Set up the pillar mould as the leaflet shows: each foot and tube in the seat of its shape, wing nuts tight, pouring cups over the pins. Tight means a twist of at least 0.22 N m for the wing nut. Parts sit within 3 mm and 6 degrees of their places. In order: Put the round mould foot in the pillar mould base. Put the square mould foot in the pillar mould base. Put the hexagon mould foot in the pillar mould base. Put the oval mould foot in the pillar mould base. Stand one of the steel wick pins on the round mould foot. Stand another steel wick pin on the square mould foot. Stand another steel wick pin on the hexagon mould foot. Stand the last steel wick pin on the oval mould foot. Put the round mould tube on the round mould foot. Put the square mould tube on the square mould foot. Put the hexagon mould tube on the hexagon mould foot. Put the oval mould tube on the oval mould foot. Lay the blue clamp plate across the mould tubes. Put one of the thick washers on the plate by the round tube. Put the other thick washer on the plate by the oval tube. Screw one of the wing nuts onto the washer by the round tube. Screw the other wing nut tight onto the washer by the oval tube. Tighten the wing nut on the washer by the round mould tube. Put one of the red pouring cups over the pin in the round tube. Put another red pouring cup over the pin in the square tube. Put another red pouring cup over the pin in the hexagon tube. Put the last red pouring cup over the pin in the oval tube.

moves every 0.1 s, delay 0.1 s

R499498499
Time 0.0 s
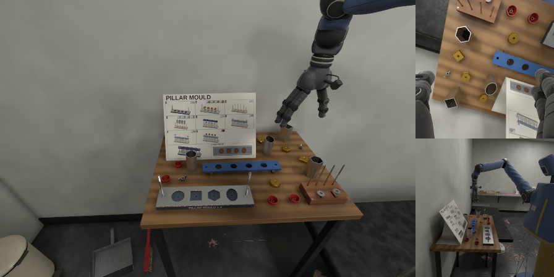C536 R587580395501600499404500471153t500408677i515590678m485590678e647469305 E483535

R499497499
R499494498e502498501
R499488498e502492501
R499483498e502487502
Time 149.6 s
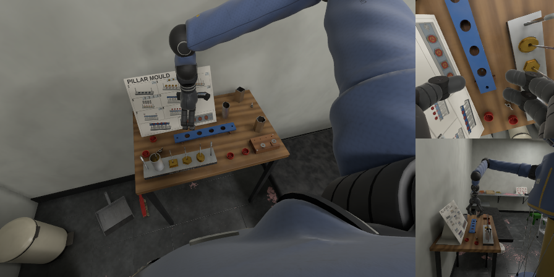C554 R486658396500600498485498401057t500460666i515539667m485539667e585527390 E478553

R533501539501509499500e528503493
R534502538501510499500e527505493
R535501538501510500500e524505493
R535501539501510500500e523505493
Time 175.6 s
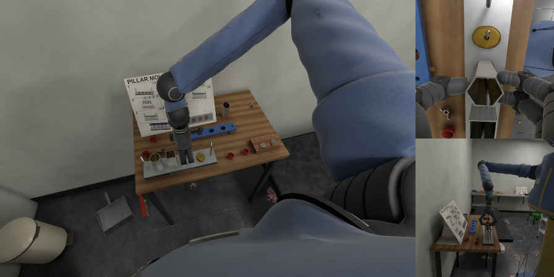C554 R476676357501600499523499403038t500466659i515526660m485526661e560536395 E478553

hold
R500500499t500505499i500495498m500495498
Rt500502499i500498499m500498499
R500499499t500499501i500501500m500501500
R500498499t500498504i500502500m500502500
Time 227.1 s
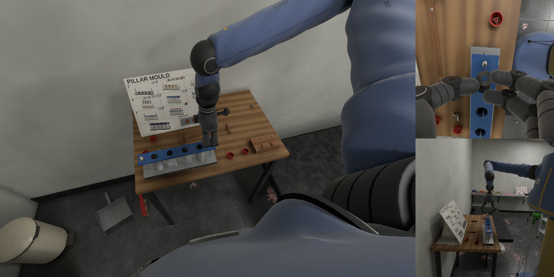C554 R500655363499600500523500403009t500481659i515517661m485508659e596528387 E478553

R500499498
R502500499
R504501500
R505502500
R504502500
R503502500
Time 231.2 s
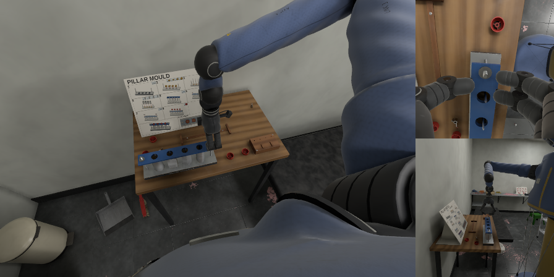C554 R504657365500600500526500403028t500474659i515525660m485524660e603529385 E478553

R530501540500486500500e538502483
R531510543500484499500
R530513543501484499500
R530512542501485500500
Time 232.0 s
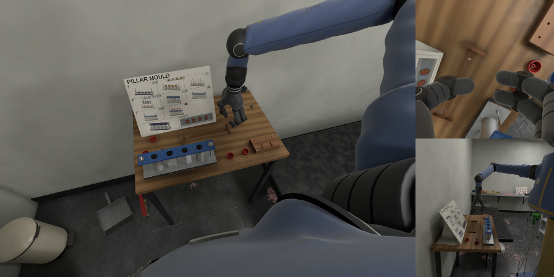C554 R529664399500600499563499423028t500474659i515525660m485524660e623533375 E478553

R531512542502485500500e510505494
R531513542502484500500
R530512543501484499500
R530512543501485499500e505516499
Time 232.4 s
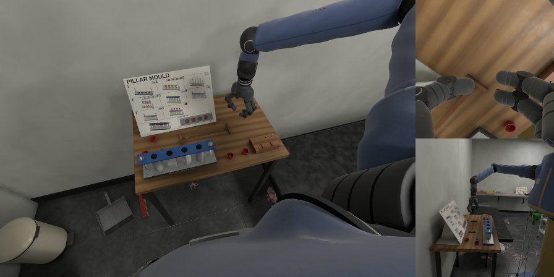C554 R545670420500600499582500442028t500474659i515525660m485524660e628535372 E478553

R530513542501485500500e503519500
R532513541501485500500
R530511541502485499500
R527511539502485499500
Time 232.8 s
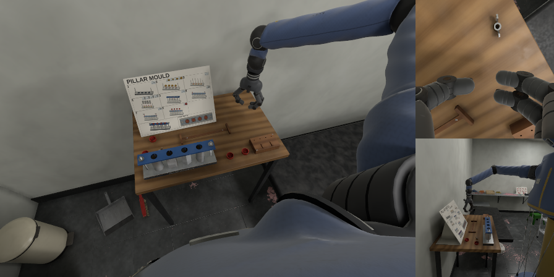C554 R559677439500600499593500462028t500474659i515525660m485524660e627540373 E478553

R522513532501488499500
R515515522501492500500
R507514511502496500500e494516504
R502510502e500516501
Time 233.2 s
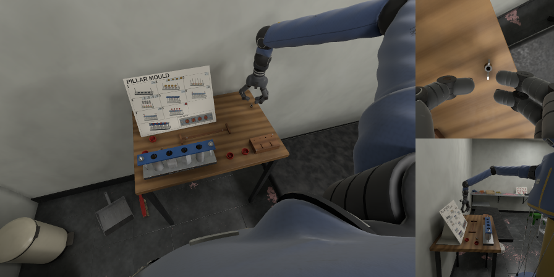C554 R568684451500600499597500477028t500474659i515525660m485524660e624544375 E478553

R500505498e500511501
Re499506501
R499498498500500500500
R498498498
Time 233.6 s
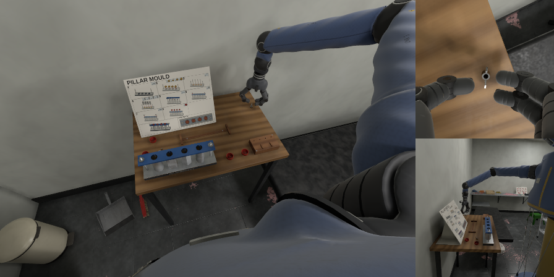C554 R568686452500600500597500478028t500474659i515525660m485524660e624547375 E478553

hold
hold
hold
R501501499
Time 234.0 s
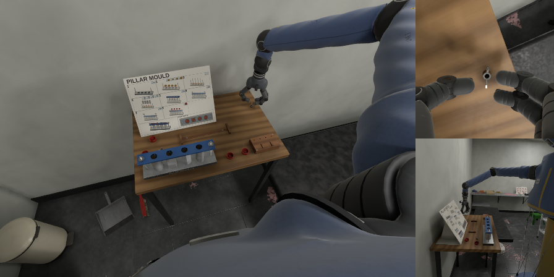C554 R568686452500600500597500478028t500474659i515525660m485524660e624546375 E478553

R502505499500501500500
R502507499
R500507499
R499508499
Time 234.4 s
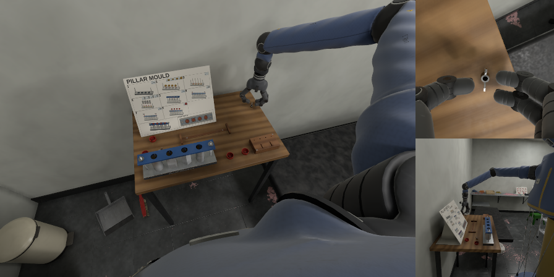C554 R569689452500600500597500477028t500474659i515525660m485524660e624548375 E478553

R499511499
R500510499
R500506498
R499503499
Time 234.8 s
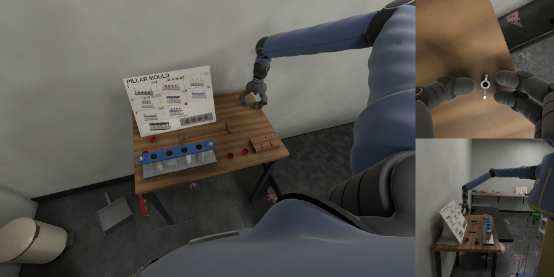C554 R569694452500600500597500477028t500474659i515525660m485524660e623550376 E478553

R499502499
R499502499
hold
R500500498
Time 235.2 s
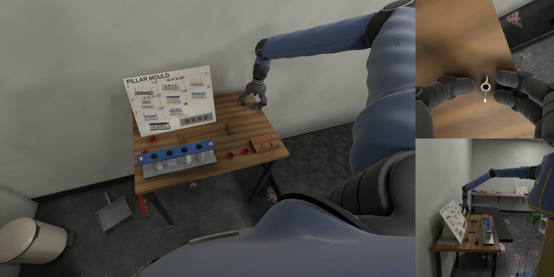C554 R569695452500600500597500477028t500474659i515524660m485524660e622551376 E478553

hold
hold
Rt500505500i500495500m500495500
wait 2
R500499499t500503500i500495500m500496500
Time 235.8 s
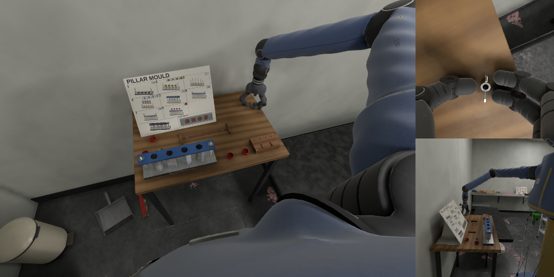C554 R569695452500600500597500477019t500479658i515520660m485520660e622551376 E478553

Ri500495500m500496500
Rt500503500m500496500
R499499498t500503500i500495500m500496500
Rt500504500i500496500m500496500
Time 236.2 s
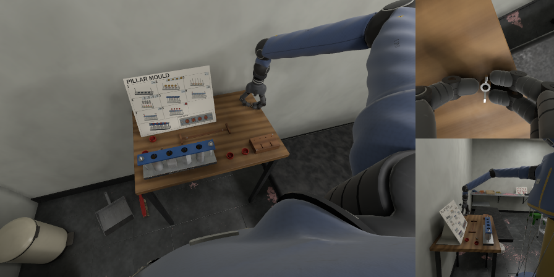C554 R569695452500600500597500477013t500481658i515516660m485516659e622551376 E478553

Rt500504500i500496500m500496500
Rt500504500i500496500m500496500
Rt500499500i500496500m500496500
Rt500500499i500499500m500500499
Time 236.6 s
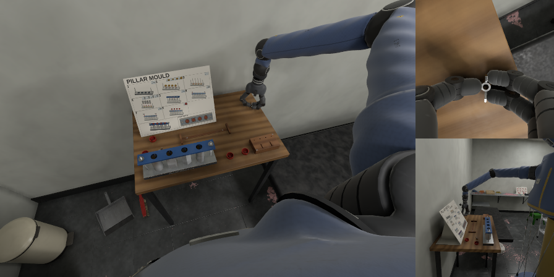C554 R569695452500600500597500477006t500484659i515512660m485512660e622551376 E478553

Rt500502498i500499499m500499499
Rt500505497i500499498m500499498
R499498499m500498499
Rt500504499i500497499m500497499
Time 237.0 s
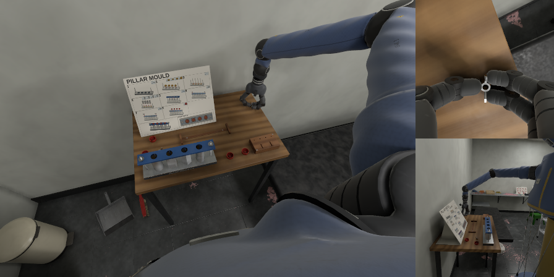C554 R569695452500600500597500477005t500485657i515512659m485513659e622551376 E478553

hold
hold
R500493498t500504498m500496499
R499488497500501500500
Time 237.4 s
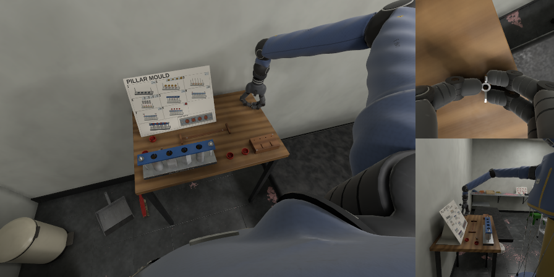C554 R569695452500600500597500477005t500485658i515511660m485512659e623551376 E478553

R492482492500502500500
R483479486500504500500
R472480477500507500500
R463484469500508500500
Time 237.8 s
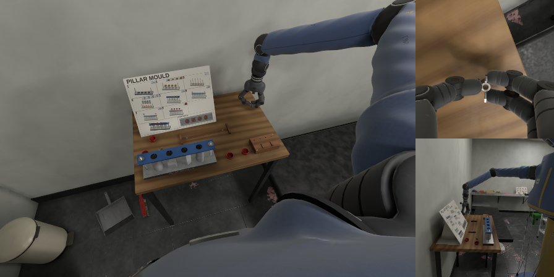C554 R562687446500600500596500471005t500485658i515511660m485512660e625548375 E478553

R458486466500509500500e493496504
R456486465500510500500
R456485465499510500500
R457486465499510500500
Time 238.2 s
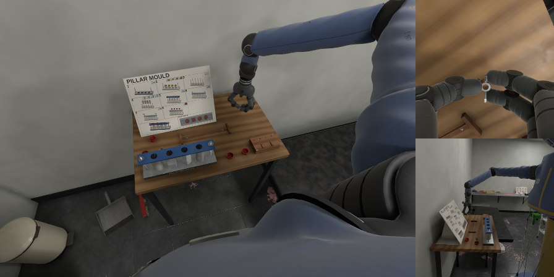C554 R546682434500600501591500459005t500485658i515511660m485512660e623546376 E478553

R457486465499509500500
R457486465499509501500e483498509
R457485465499510501500e480497510
R456485465499510500500
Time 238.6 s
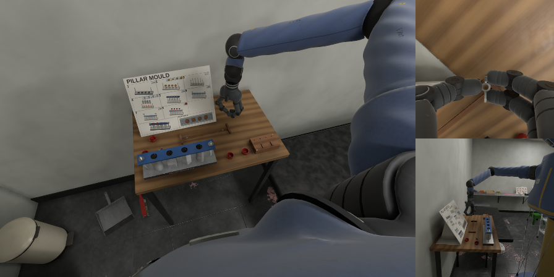C554 R524676418500600500583500444005t500485658i515511660m485512660e615545380 E478553

R456486464499510500500
R457486464500509500500e473498512
R458485465500509501500e471497511
R457485466499510501500e471497511
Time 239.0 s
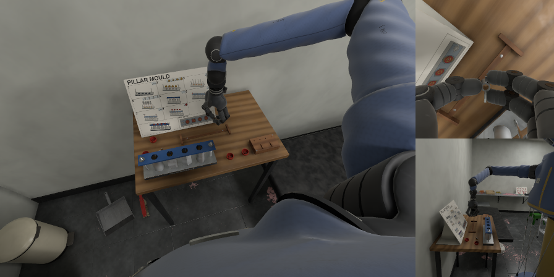C554 R506671403500600501574500433005t500485658i515511660m485512660e603545386 E478553

R457486465499510500500e467498512
R456484465500509500500e463495512
R456486464499509500500e458483511
R457486465499510500500e457482510
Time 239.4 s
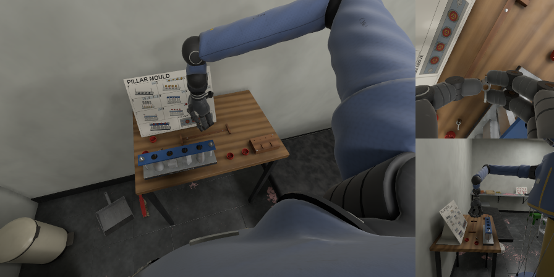C554 R489665390500600501565500424005t500485658i515511660m485512660e591542390 E478553

R457484465499510500500e457489508
R457485465500510501500e456492506
R458487464500510500500e450480504
R457485465499509500500e451478503
